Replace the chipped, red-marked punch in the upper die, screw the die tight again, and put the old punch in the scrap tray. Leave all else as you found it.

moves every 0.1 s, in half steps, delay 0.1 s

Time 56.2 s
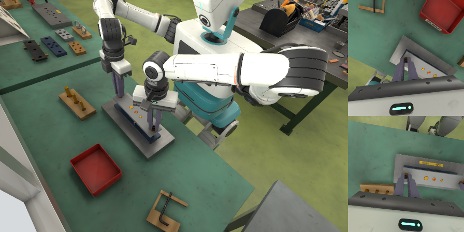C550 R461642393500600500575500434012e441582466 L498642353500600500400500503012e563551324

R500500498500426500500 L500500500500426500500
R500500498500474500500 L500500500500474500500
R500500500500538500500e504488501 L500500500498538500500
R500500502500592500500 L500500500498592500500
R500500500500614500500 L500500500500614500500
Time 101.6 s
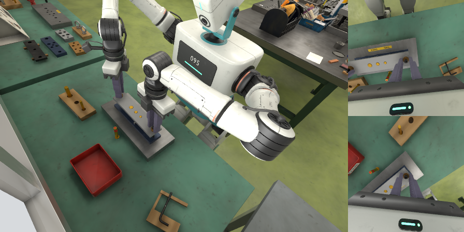C550 R461642393500600500499500600022e453559466 L498642353500600500573500432023e557578307

R500500500500384500500 L500500500502382500500
R500500500500384500500 L500500500500382500500e508472508
R500500500500384500500 L500500500500384500500
R500500502500382500500e487522501 L500498502500384500500
R500500500500382500500 L500500500500384500500
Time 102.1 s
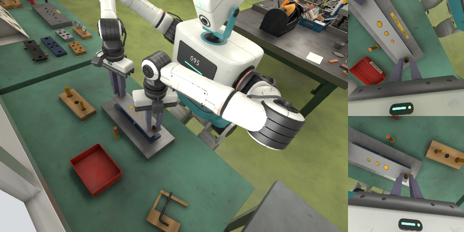C550 R461642393500600500410500543022e448567467 L498642353500600500593500536023e559572309

R500500500500384500500 L500500500500384500500e509470513
R500500500500384500500 L500500500500384500500
R500500500500384500500 L500500500500384502500
R500500500500384500500e492518498 L500500500500382502500e510468519
R500500500500384500500 L500500500500382500500
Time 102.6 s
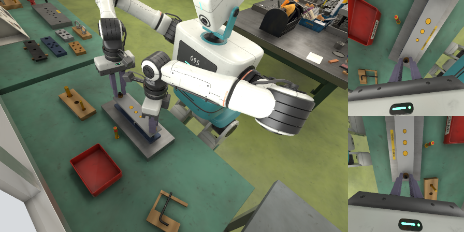C550 R461642393500600500422500437022e444574467 L498642353500600500508500600023e561564313

R502500500500382500500 L500498500500384500500
R500502500502382500500e493518496 L500500500500384500500e506466524
R500500500502384500500 L500500500500384500500
R500498500500384500500 L500498500500384500500
R498500500500384500500e495516497 L500500500500384500500
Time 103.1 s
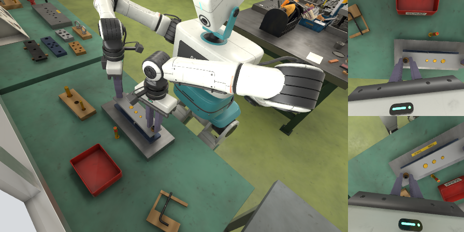C550 R461642393500600500522500403022e442579466 L498642353500600500414500551023e562555320

R500502500500384500500 L500500500500384500500
R502500500500382500500 L502500500500384500500e503462544
R500500500500390500478 L500500500500390500478
R500500500502426500500 L500498500500426500500
R500500498502466500500 L500500500500466500500
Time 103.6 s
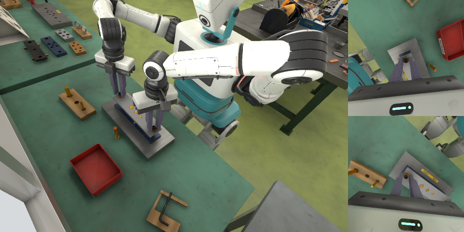C550 R461642394500600500597500475022e441584465 L498642353500600500416500446023e564546330

R500500500500490500500
L500500500500498500500
R500500500500500500500
hold
hold
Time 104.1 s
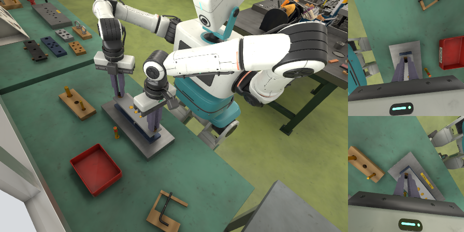C550 R461642393500600500600500491012e440585465 L498642353500600500425500434013e564544332

hold
R500500500500550500500e503488503 L500500500500550500500
R500500500500600500500 L500500500500600500500
R500500500500614500500e507478506 L500500500500616500500
R500500500500616500500 L500500500500616500500
R500500500500616500500 L498500500500616500500
